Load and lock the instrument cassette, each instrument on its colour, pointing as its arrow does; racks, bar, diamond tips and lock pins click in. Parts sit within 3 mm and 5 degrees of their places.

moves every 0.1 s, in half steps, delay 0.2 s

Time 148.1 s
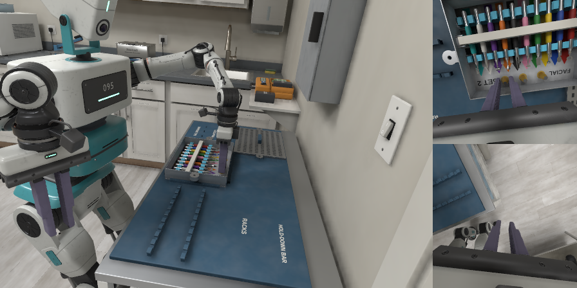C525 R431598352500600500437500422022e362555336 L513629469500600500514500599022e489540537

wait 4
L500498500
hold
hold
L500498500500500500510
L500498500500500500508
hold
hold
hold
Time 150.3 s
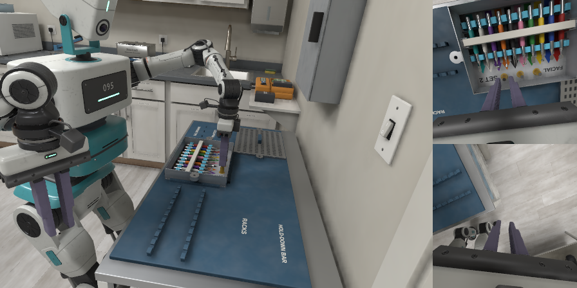C525 R431598352500600500437500422022e362555336 L513621470500600500517500598022e488537539

L553498588500554500500e490516557
L556502589500556500500e490520552
L557502591502556499500e489520546
L556500589502558499500e489518540
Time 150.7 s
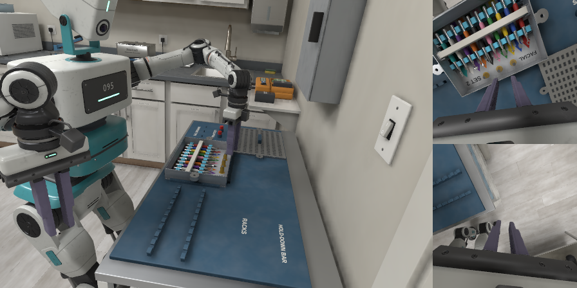C525 R431598352500600500437500422022e362555336 L523617485500600499547501588034e486538550

L556500589500558500500e489516535
L556500589500556500500
L556500589502556499500
L557502591502558499500
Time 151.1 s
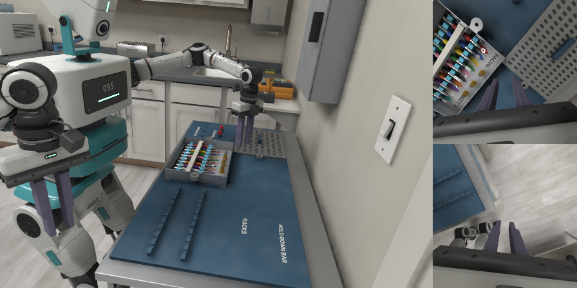C525 R431598352500600500437500422022e362555336 L535617505500600499579501561034e483542559

L556500589501558497500
L556500589501556497500e501508502
L554500584501554497500
L549502573502548499500
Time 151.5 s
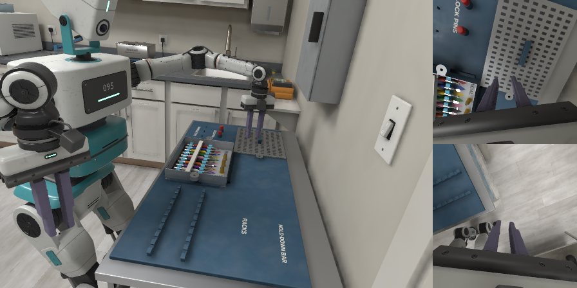C525 R431598352500600500437500422022e362555336 L547617525499600500597501523034e482547563

L533512551502534499500
L518520527501518497500
L508514509501508497500
hold
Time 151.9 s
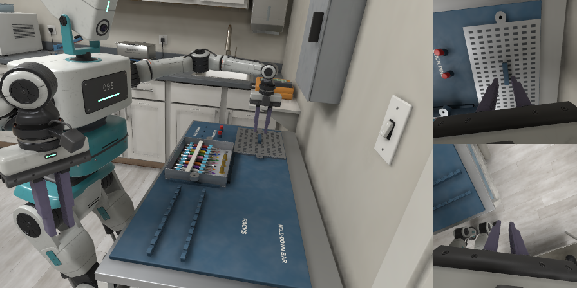C525 R431598352500600500437500422022e362555336 L556618541499600500599501489034e484549560

L499500498500500500500
hold
L500504500
L500518500
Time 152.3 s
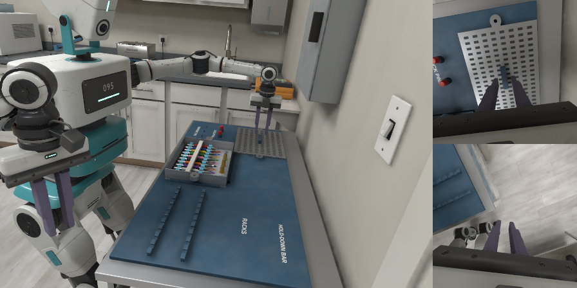C525 R431598352500600500437500422022e362555336 L557620542500600500599500486034e484550560

L499534498
L497540499
L500536500
L501522502
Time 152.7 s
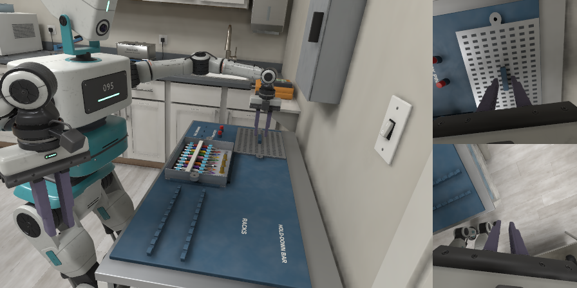C525 R431598352500600500437500422022e362555336 L557624542500600500599500486034e485552560

hold
hold
L500500500500500500466
hold
hold
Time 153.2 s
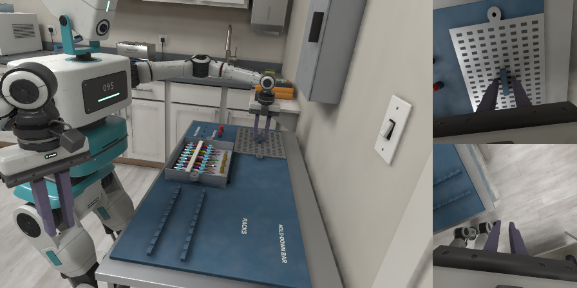C525 R431598352500600500437500422022e362555336 L557629542500600500599500486034e485554561

hold
hold
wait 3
L499478498
L499456498e497476499
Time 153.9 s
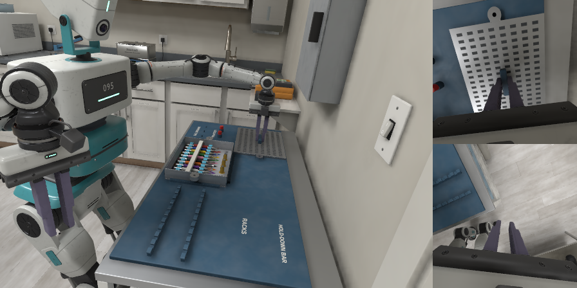C525 R431598352500600500437500422022e362555336 L557629542500600500599500486016e485554561

L499428498e498466496
L496414495e497466497
L484432483e491472508
L467464469e482478523
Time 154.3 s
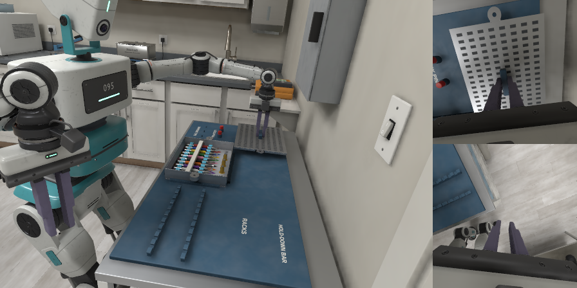C525 R431598352500600500437500422022e362555336 L557621542500600500599500486016e484550560

L445486454e478482534
L430492439e479486533
L424496430e481492528
L423498429e486494519
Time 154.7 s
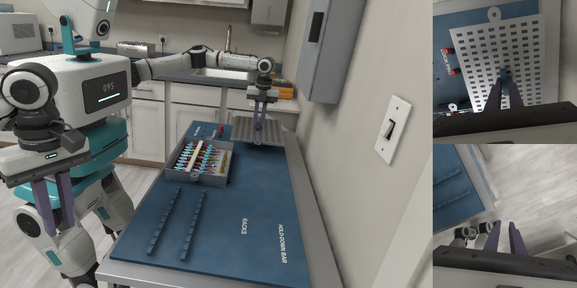C525 R431598352500600500437500422022e362555336 L550612535501600500599499486016e481545565

L422498431e490496513
L422496431e495492504
L424496430e500490496
L423498429e502488490
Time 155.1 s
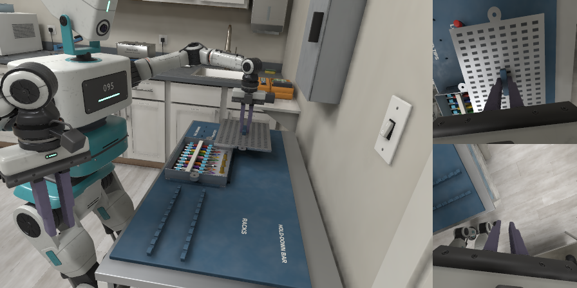C525 R431598352500600500437500422022e362555336 L534612520501600500599499486016e477544570

L423498429e505488487
L424498430e509488481
L424496430e512484473
L424498430e514482466
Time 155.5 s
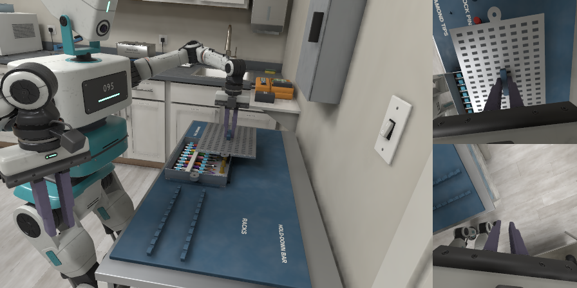C525 R431598352500600500437500422022e362555336 L517612505501600500599499486016e477541569

L428496435e515484463
L436500443e515486463
L457510460e511492471
L478518479
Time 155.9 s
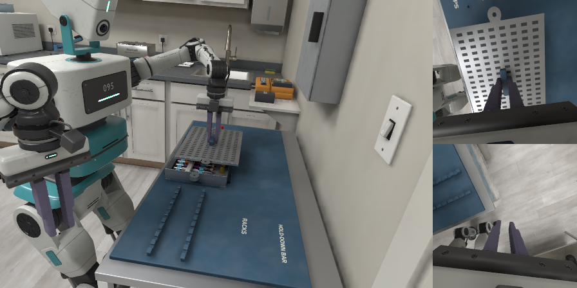C525 R431598352500600500437500422022e362555336 L501612490501600500599499486016e480538562

L492512492
L497502499
hold
hold
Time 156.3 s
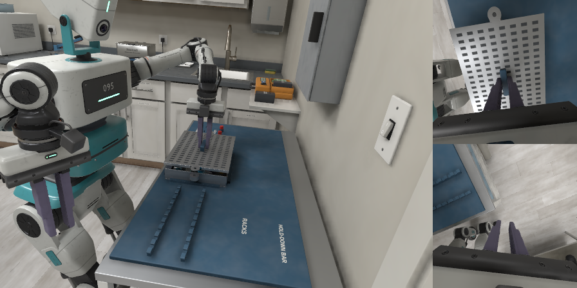C525 R431598352500600500437500422022e362555336 L495615484500600500599500486016e482537558

L500508500
L500516500
L498518501
L500516500
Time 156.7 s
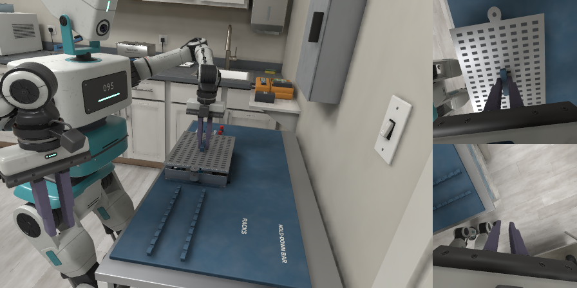C525 R431598352500600500437500422022e362555336 L495615484500600500599500486016e482538558

L500514500
L500512500
L500506500
hold
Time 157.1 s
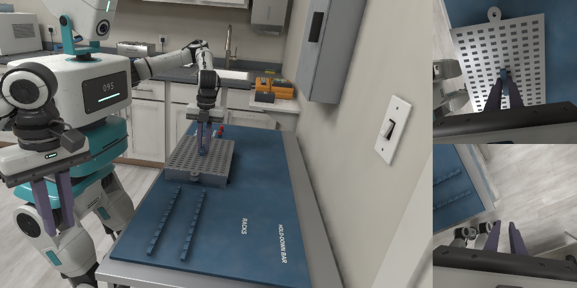C525 R431598352500600500437500422022e362555336 L495620484500600500599500486016e483539557

hold
L500502500502500499510
hold
hold
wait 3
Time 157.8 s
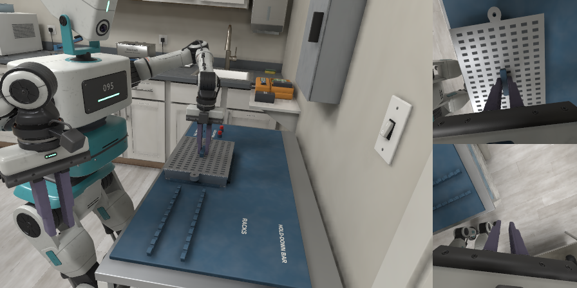C525 R431598352500600500437500422022e362555336 L495621484500600500599500486016e483540557

L498500501500500500500
hold
hold
hold
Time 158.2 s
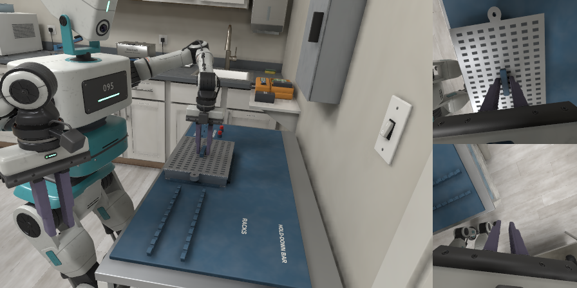C525 R431598352500600500437500422022e362555336 L494621484500600500599500486026e483540557

L502480504
L504464509500500500506
L510466533
L515480561e471500554
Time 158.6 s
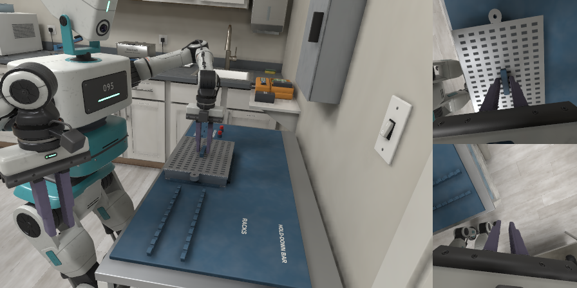C525 R431598352500600500437500422022e362555336 L495618485500600500599500486026e483539558

L522492586e460512574
L527498602e453524582
L529500607e449532579
L528500605e446532571
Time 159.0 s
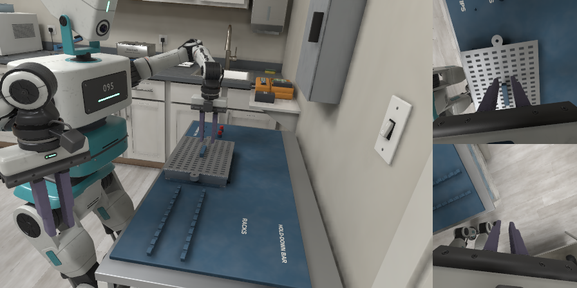C525 R431598352500600500437500422022e362555336 L498614499500600500599500486032e477540569

L529502607e446536562
L527500608e447534554
L529500607e448530546
L528500605
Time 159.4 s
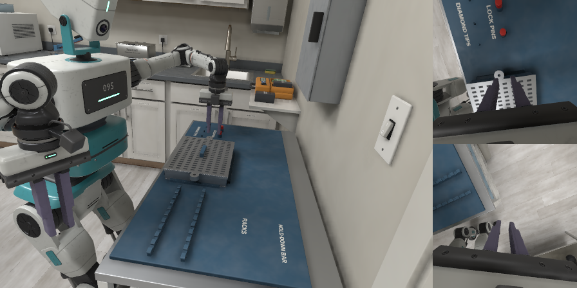C525 R431598352500600500437500422022e362555336 L504614523500600499599500486032e465547585

L527504597
L524510586
L516522556
L508532529
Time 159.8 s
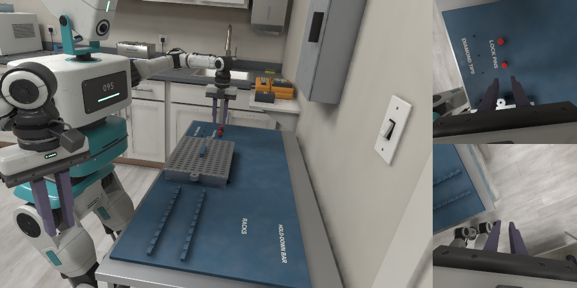C525 R431598352500600500437500422022e362555336 L510615545500600499599500486032e454554593

L502524510
hold
L500500500500500500500
hold
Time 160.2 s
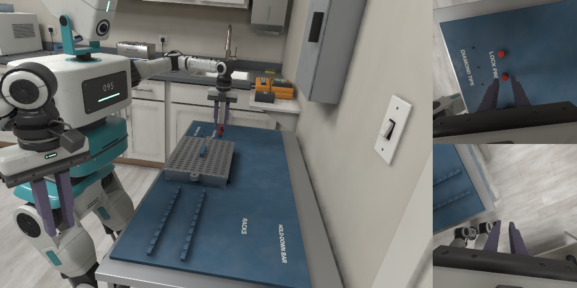C525 R431598352500600500437500422022e362555336 L512620551500600500599500486032e451557595

hold
L502514499
L502530499
L500536500
L500532500
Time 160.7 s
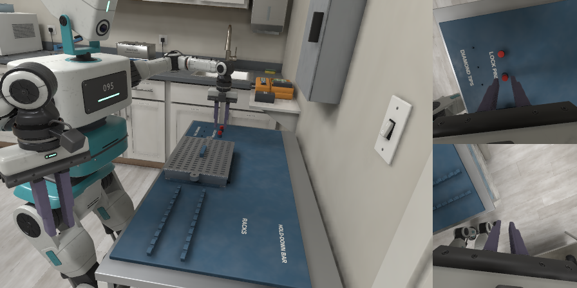C525 R431598352500600500437500422022e362555336 L512621551500600500599500486032e451557595

L500518500
hold
L500500500
L500500500500500500468
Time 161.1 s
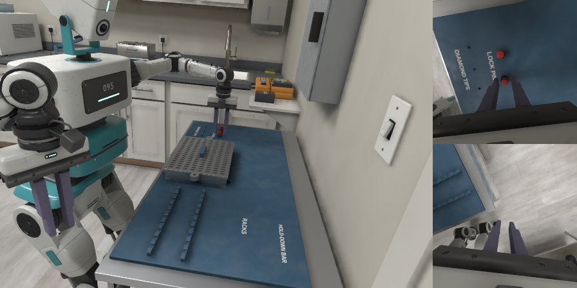C525 R431598352500600500437500422022e362555336 L512627551500600500599500486032e451558595

hold
hold
hold
hold
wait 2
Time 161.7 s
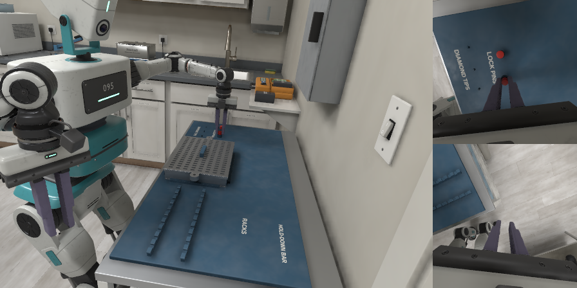C525 R431598352500600500437500422022e362555336 L512627551500600500599500486016e451558595

hold
L500476500
L500450500
L497426493
L496416480
L491430454e523468483
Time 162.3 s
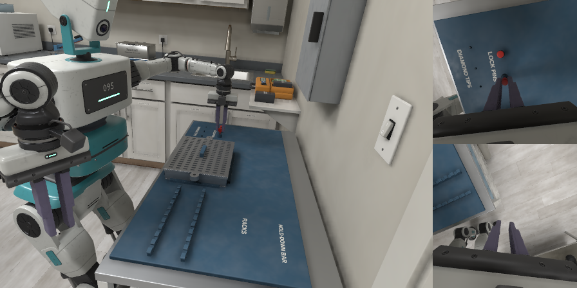C525 R431598352500600500437500422022e362555336 L512622551500600500599500486016e451558595

L483456427
L479478407
L477496397
L476502395
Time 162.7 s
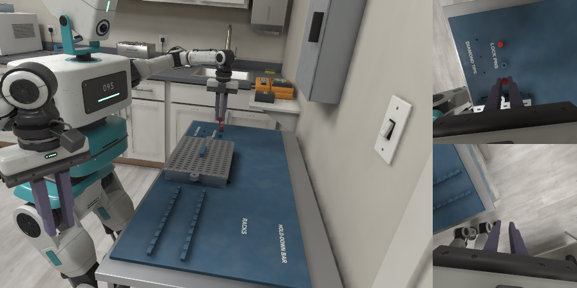C525 R431598352500600500437500422022e362555336 L510607542500600500599500486016e456552592

L475500393e547462452
L475500393e547458443
L477500392
L476500395
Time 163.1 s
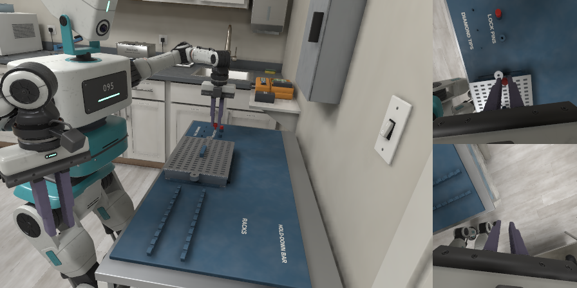C525 R431598352500600500437500422022e362555336 L505607519500600501599500486016e466544582

L476500395
L478500394e540470417
L477500392e535470411
L477500392e531478406
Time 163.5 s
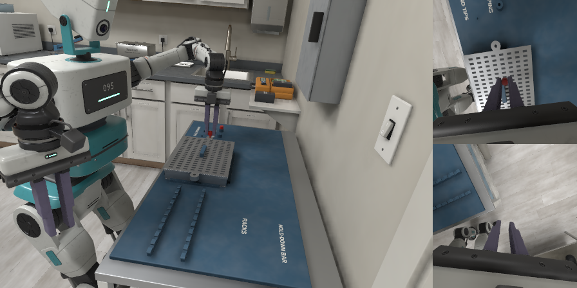C525 R431598352500600500437500422022e362555336 L500607495500600501599500486016e477537567

L476500395e526484404
L476498395e519488402
L476500395e513490403
L478500398e506494404
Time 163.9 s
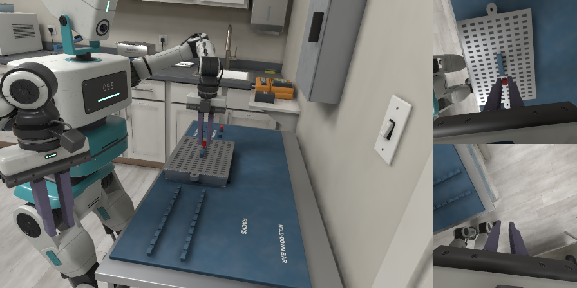C525 R431598352500600500437500422022e362555336 L495607472500600501599500486016e485532545

L480502408e501498412
L486512437
L494520466
L500514489
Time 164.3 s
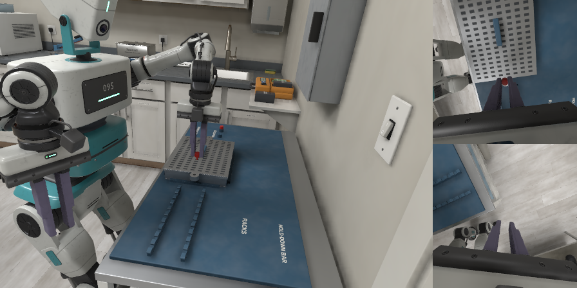C525 R431598352500600500437500422022e362555336 L490607450500600501599500486016e486530524

L499504498
hold
hold
L503512501
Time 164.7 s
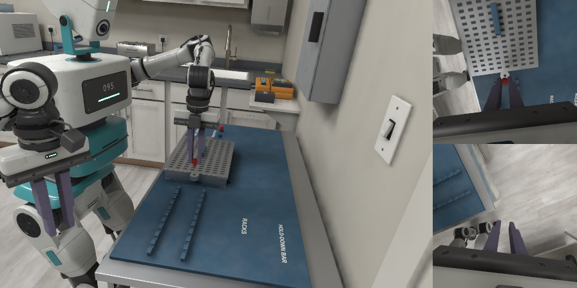C525 R431598352500600500437500422022e362555336 L489610445500600500599500486016e487532520

L503526501
L501532502
L500530500
L500524500
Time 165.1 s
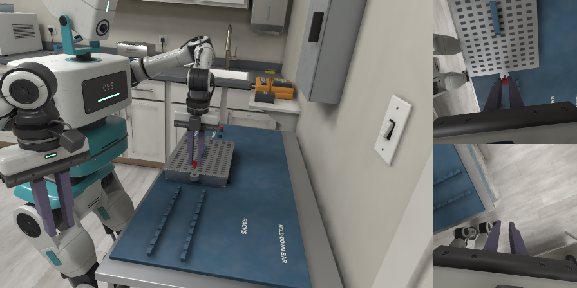C525 R431598352500600500437500422022e362555336 L489612445500600500599500486016e487533520

L500520500
L500520500
L499522498
L500524500
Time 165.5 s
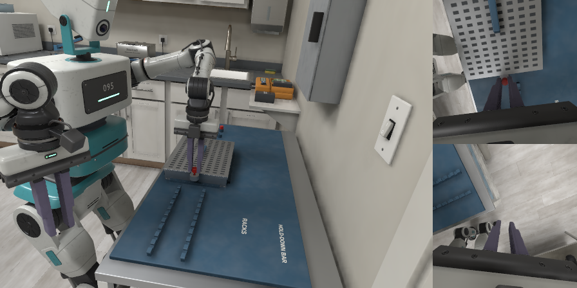C525 R431598352500600500437500422022e362555336 L489618446500600500599500486016e488536519

L500526500e502508495
L500526500e502508495
Le501504497
L500508500
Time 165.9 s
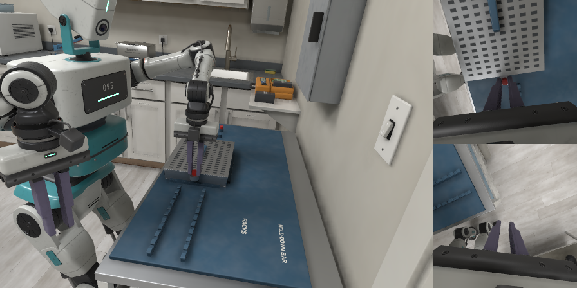C525 R431598352500600500437500422022e362555336 L489620446500600500599500486016e489537519

L500500500
L499498498
hold
hold
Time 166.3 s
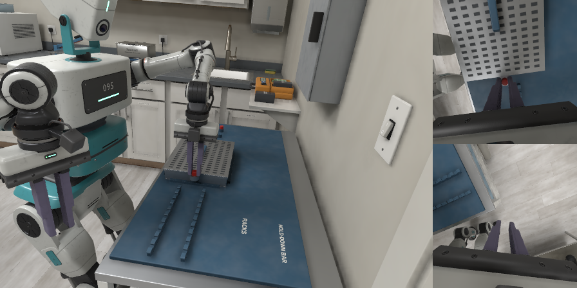C525 R431598352500600500437500422022e362555336 L489620446500600500599500486016e488536519

hold
L500496500500500500511
hold
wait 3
L500500500
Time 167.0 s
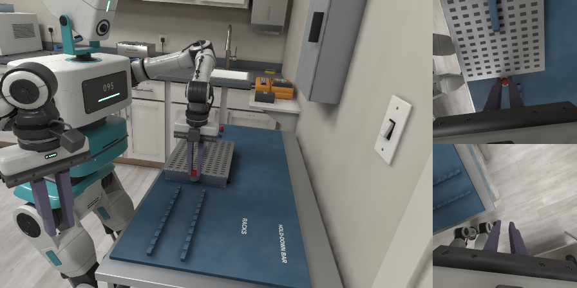C525 R431598352500600500437500422022e362555336 L489620446500600500599500486016e488536519

L500502500
hold
hold
L501482502
L501466506500500500505
